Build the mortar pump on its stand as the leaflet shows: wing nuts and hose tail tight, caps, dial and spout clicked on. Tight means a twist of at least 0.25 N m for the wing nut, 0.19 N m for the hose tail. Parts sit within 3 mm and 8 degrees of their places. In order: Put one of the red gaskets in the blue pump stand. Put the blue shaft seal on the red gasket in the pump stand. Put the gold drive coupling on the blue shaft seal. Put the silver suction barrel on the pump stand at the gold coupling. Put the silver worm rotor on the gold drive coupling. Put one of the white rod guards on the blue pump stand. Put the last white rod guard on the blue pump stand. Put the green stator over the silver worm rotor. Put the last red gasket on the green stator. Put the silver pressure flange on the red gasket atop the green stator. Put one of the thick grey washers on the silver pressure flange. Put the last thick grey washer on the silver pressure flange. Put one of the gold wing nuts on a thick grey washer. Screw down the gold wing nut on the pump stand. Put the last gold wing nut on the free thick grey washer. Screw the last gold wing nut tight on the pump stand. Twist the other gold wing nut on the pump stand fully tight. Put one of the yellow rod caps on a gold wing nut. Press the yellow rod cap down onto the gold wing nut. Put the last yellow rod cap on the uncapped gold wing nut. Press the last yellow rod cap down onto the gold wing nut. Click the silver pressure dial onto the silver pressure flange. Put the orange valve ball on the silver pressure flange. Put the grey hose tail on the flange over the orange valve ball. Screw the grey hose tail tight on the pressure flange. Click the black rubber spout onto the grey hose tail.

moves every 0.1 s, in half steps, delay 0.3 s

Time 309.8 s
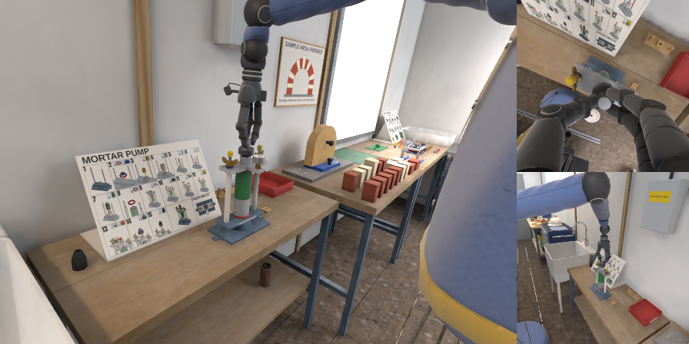C519 R495550477500600500532500595011t500482676i515515678m485516678e594422491

R501500494503500499500
R498502492504500498500
R498500492504500498500
hold
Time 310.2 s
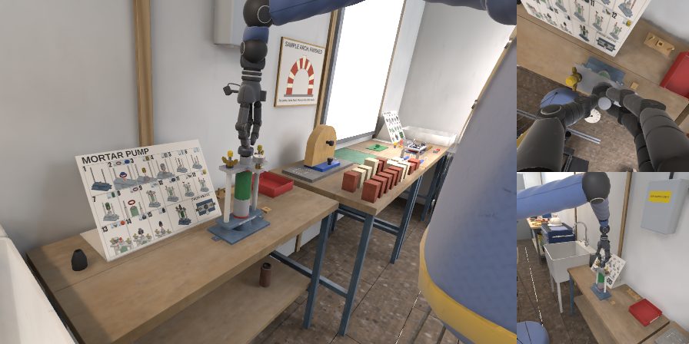C519 R495550477500600500532500595011t500482676i515515678m485516678e594422491

hold
hold
hold
R499496497501500498500
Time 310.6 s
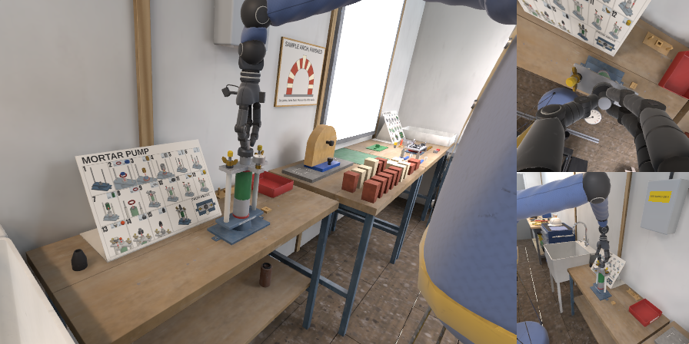C519 R495551476501600502532497595011t500482676i515515678m485516678e592421490

R499500497
R499502497
R502504497
R502506497
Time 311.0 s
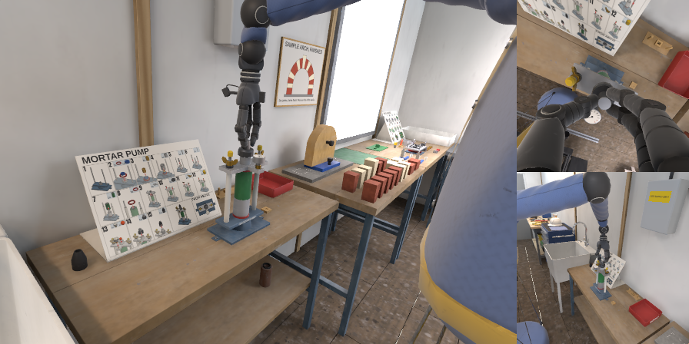C519 R495551477502600503532497595011t500482676i515515678m485516678e591421490

R500506496
R499506497
hold
R500496496
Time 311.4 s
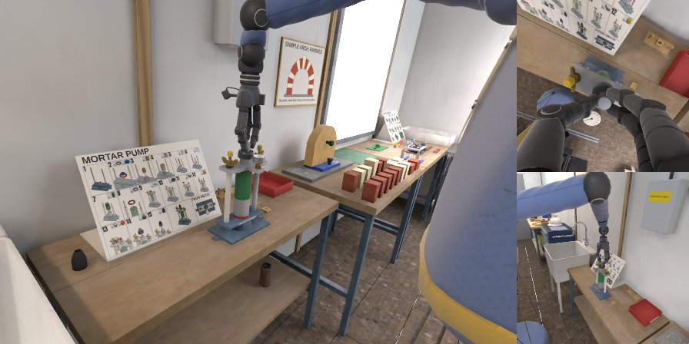C519 R495553477502600503532497595011t500482676i515515678m485516678e591422490

hold
R501496498
hold
hold
hold
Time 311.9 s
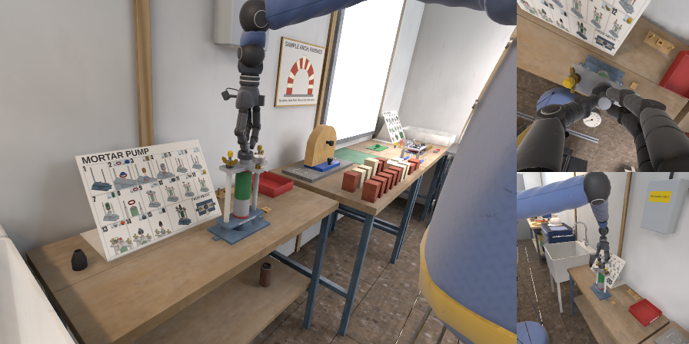C519 R495553477502600503532497595011t500482676i515515678m485516678e591423490

R499496497502542501500t500515494i500488495m500487495
R499496497502582501500t500512495i500491496m500489496
R498496499501596503500t500511496i500492497m500490497e503524506
R500496500502596504500t500510496m500491497
R500496500503598502500t500509497i500493497
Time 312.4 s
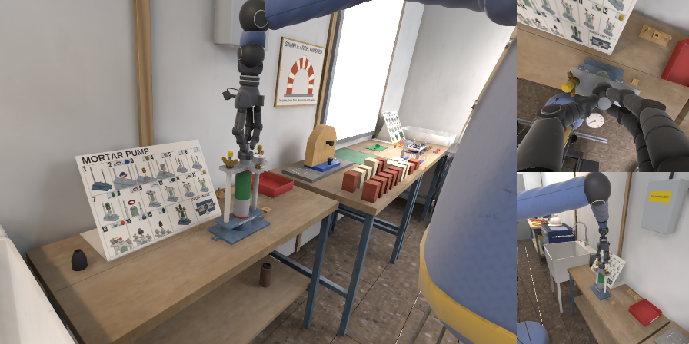C519 R495553477502600503551497586011t500482676i515515678m485516678e591424491

R500496500502596501500m500492497e499526506
R500498500502596501500t500509497i500494498
R500498500502598504500t500508497m500493497e506520506
R501496498503596502500i500495498
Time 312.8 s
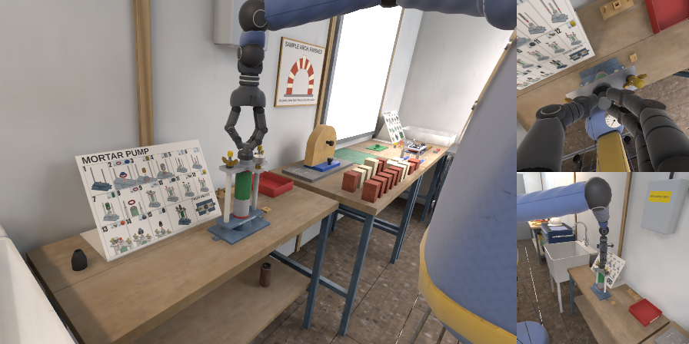C519 R495553477502600503595497530012t500481677i515515678m485516678e592429492

R501496498503598502500
R500498500503598502500
R503496499502598504500i500494498e504522505
R503496499502596504500t500509497i500493497m500491497
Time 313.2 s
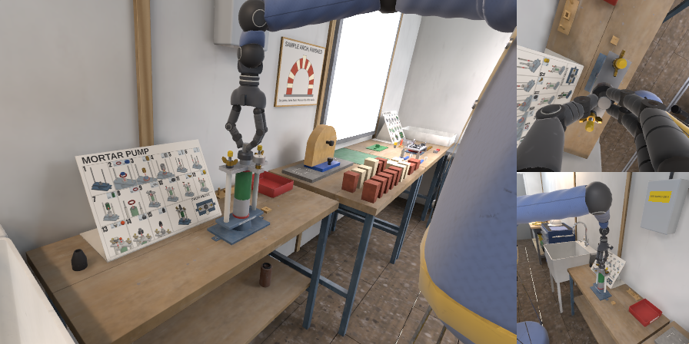C519 R495553478502600503591499459012t500481677i515515678m485516678e593432493

R503498499501596503500e507518504
R504496498502598501500
R502496497503598502500
R502498497503598502500e502518504
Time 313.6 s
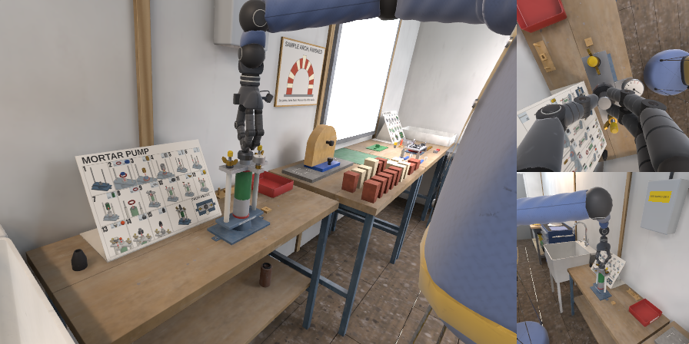C519 R495554478502600503540502408012t500482677i515515678m485517678e595437495

R502496497502598501500
R502496497502598501500
R502498497502596504500e503514502
R502498497502594504500e499486497
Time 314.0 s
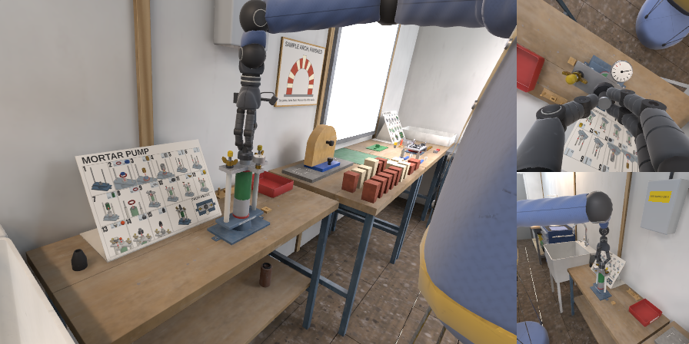C519 R496554478502600503469503405012t500482677i515515678m485517678e596440495

R502496497502592501500e499480497
R500496496502592501500
R500496496503594502500
R500498496502596504500e501518503
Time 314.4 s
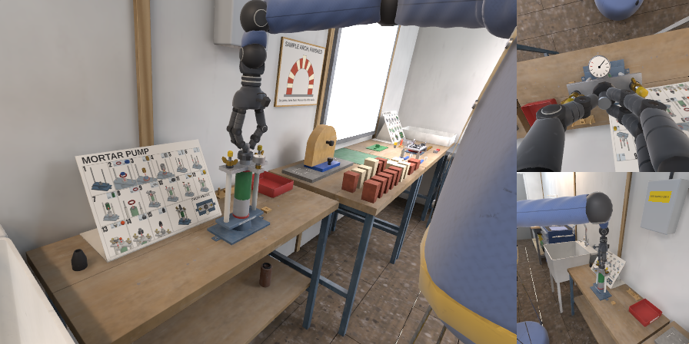C519 R496554477502600503414503449012t500482677i515515678m485517678e596441495

R500498496501592503500e503506502
R500496496501590503500t500508497i500494498m500492498e499484497
R499496497503594502500e495488497
R499498497503590502500
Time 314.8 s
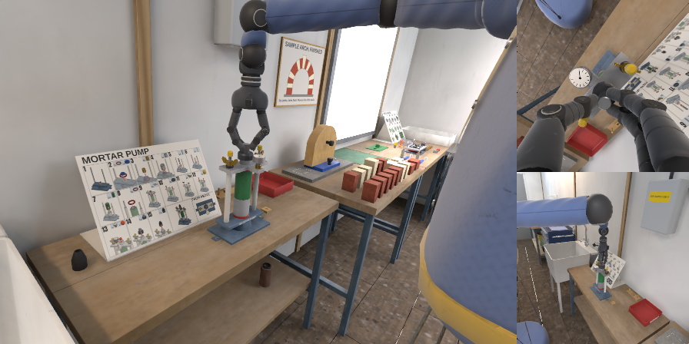C519 R496554477502600503401501517012t500482677i515515678m485517678e596442496

R499498497502556501500i500495498m500493497
R501498498500520500500t500508497
Rt500507497
Rm500494498
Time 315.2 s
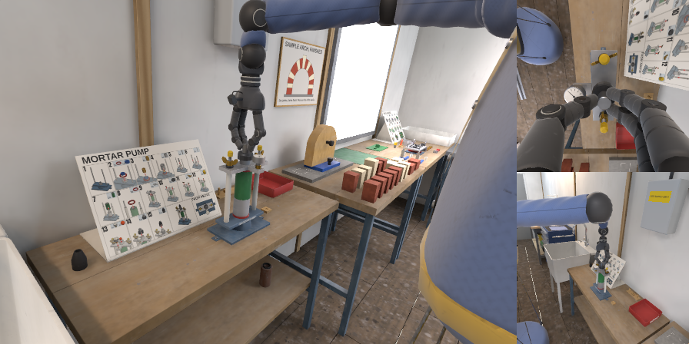C519 R496554477502600503432499573012t500481677i515515678m485516679e595441495

R500496496t500508497m500493498
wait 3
Rt500507498i500496499m500494498
Rt500503499i500498499m500497499
Rt500499500i500501500m500501500
R501498498t500498500i500502500m500502500
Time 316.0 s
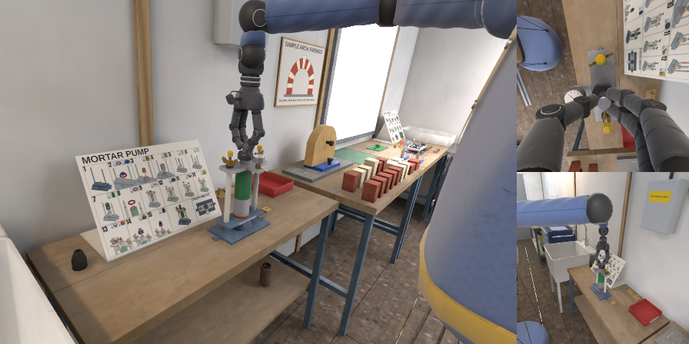C519 R496554476502600503435499576013t500481677i515516678m485517679e595442495

Rt500497500i500503500m500503500
Rt500496500i500504500m500504500
Rt500494500i500508500m500507500
Rt500496500
R500496496i500504500m500503499
hold
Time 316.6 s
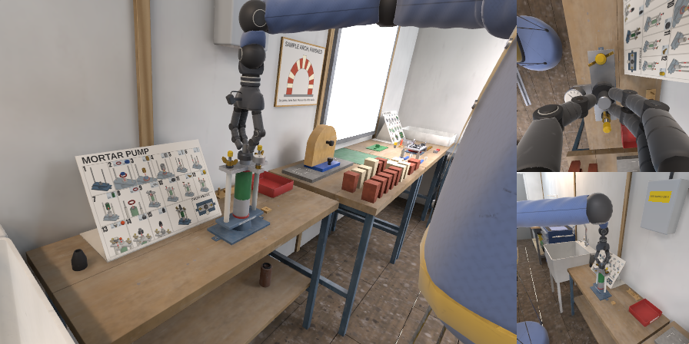C519 R496554477502600503435499576021t500477677i515520678m485521679e595442495

R499496497500498500500
R501498498500470500500e494474494
R501498498498436499500e495460493
R504494498498416499500
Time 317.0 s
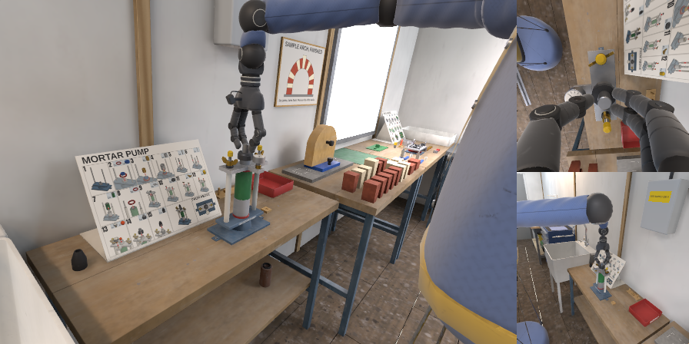C519 R496554477502600503434499575029t500474677i515525678m485525678e595442495

R503496499499408497500e499486497
R503498499499404497500
R501498498499402497500e498484496
R500496500498402499500
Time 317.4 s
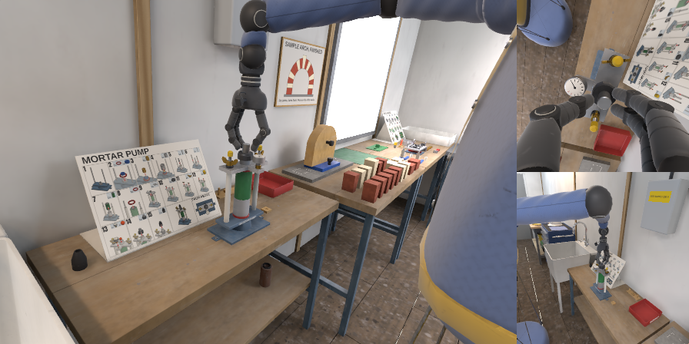C519 R496554477502600503407501536029t500474677i515525678m485525678e595436494

R498494499498402496500e498480496
R501498498498404496500
R498496499499402497500e496482495
R498496499499402497500
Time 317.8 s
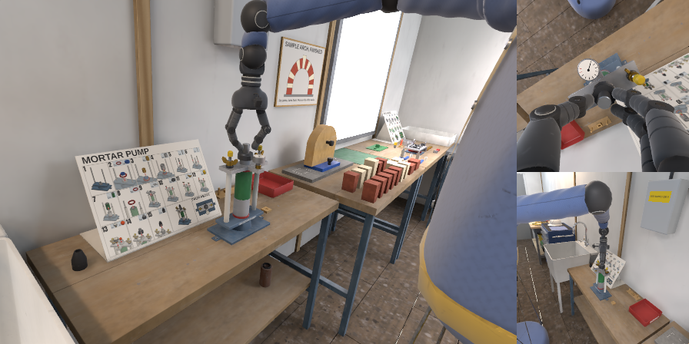C519 R496554477502600503407502464029t500474677i515525678m485525678e594432493

R498496499499406497500
R498498499498410499500
R499496497498412499500
R499496497499410497500
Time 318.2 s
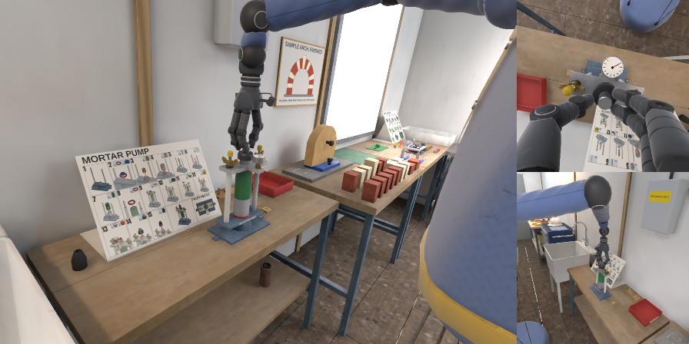C519 R496554478502600503455503411029t500474677i515525678m485525678e593427492

R498498496499404497500
R498498496499404497500e491486495
R498496496498404499500
R498496495498402499500e491482492
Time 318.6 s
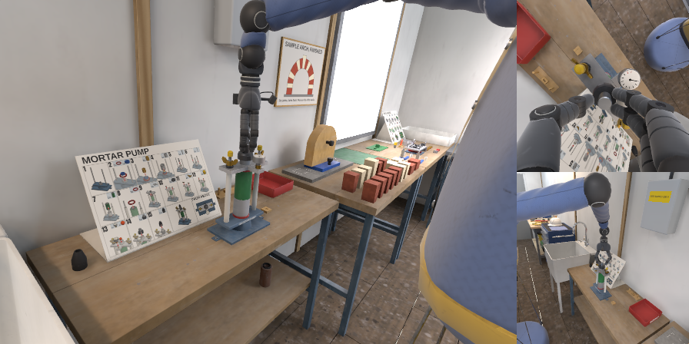C519 R495554478502600503522502402029t500474677i515525678m485525678e592425491

R498498495499404497500
R498496495499402497500e487478490
R500496496499402497500
R500496496498402499500
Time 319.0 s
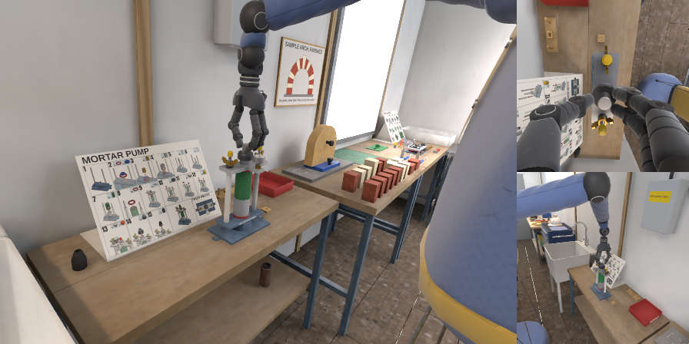C519 R495554478502600503582500442029t500474677i515525678m485525678e590421490

R499496493497402498500e490480490
R501496494498402496500
R501496494499404497500
R500496496498404499500e488478489
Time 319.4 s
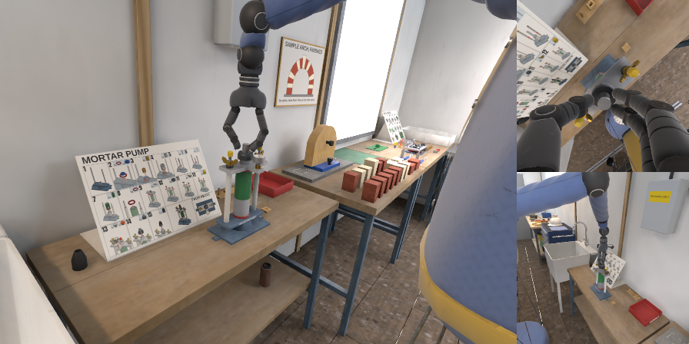C519 R495554477502600503599498513029t500474677i515525678m485525678e588416488

R500496496498402499500
R503498495499402497500
R505498496499402497500e487478486
R502496497497402498500
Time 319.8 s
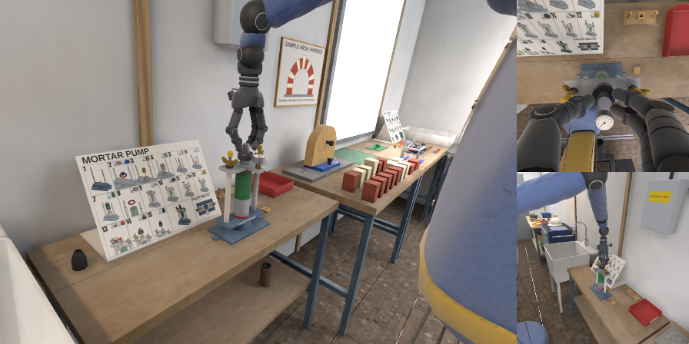C519 R495554477502600503565497576029t500474677i515525678m485525678e585410485

R502496497497422498500
R502496497500460500500
hold
R501498498500500500500
